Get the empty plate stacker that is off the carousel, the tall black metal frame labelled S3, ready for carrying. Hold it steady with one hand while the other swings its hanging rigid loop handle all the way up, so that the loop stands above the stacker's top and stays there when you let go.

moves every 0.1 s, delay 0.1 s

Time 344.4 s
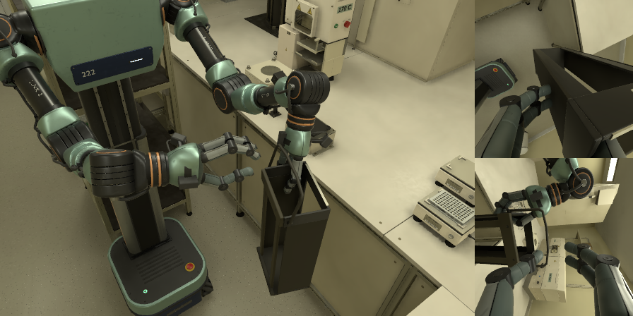C542 R504611373595515528515401501033t500475646i512524647m488525646e402635414 L528653398488594469515471406000t500507645i512489646m488492646e494636474

L502496506
L506497510
L512498515
L517499519
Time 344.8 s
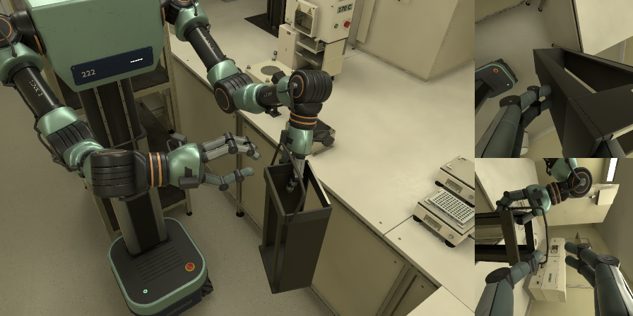C542 R504611373595515528515401501033t500475646i512524647m488525646e402635414 L530653400488594469515471406000t500507645i512489646m488492646e495636475

L524501524
L529502529
L534502534
L537502536
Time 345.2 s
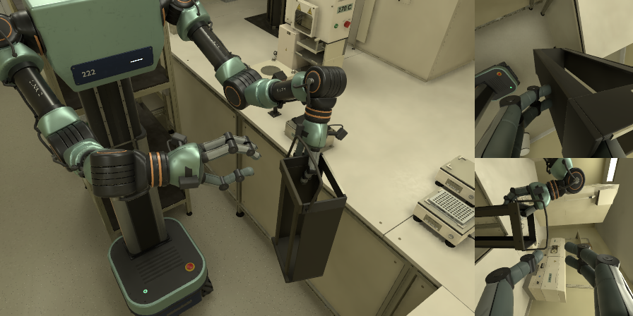C542 R504611373595515528515401501033t500475646i512524647m488525646e402635414 L541655410488594469515471406000t500507645i512489646m488492646e502637482

L538503537
L538504538
L537503538
L536503538498499499500
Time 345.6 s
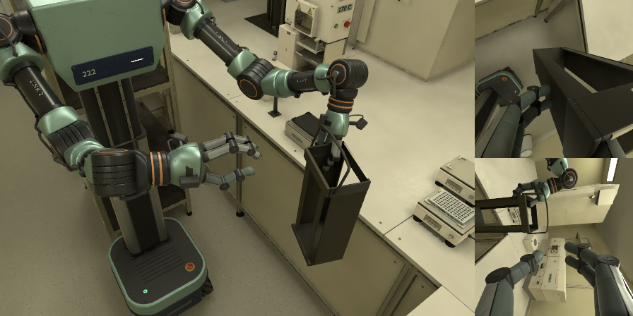C542 R504611373595515528515401501033t500475646i512524647m488525646e402635414 L558659424488594469515471406000t500507645i512489646m488492646e512636494

L536503538
L535503539
L534502540498499500500
L534502541
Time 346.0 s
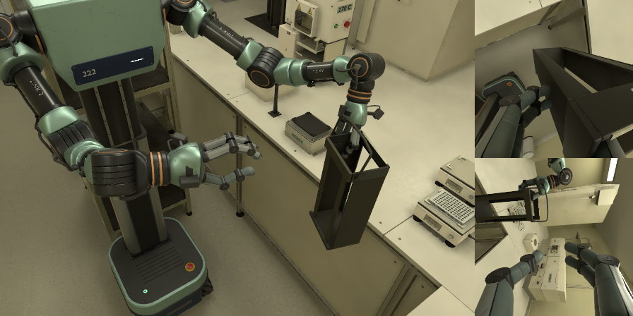C542 R504611373595515528515401501033t500475646i512524647m488525646e402635414 L573662440488594469516471406000t500507645i512489646m488492646e519632505

L533503541498499499500
L531503542498498499500
L529504544
L527503545498498500500
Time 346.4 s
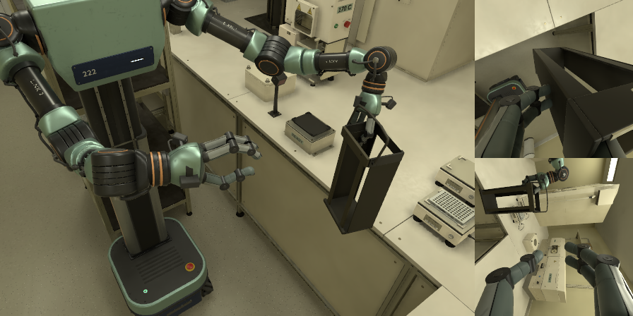C542 R504611373595515528515401501033t500475646i512524647m488525646e402635414 L588666457488594469518471406000t500507645i512489646m488492646e524626513

L525503546498497499500
L522504548498497499500
L519504550498496499500
L516504551498496500500
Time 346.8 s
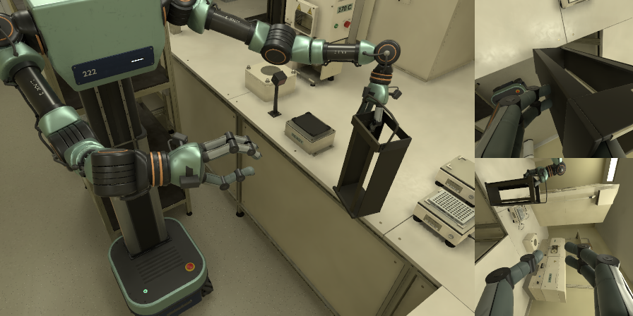C542 R504611373595515528515401501033t500475646i512524647m488525646e402635414 L599669476489594468521471407000t500507645i512489646m488492646e528619519

L511504552498495500500
L507505553498495500500
L501506553498494499500
L497506553498493499500
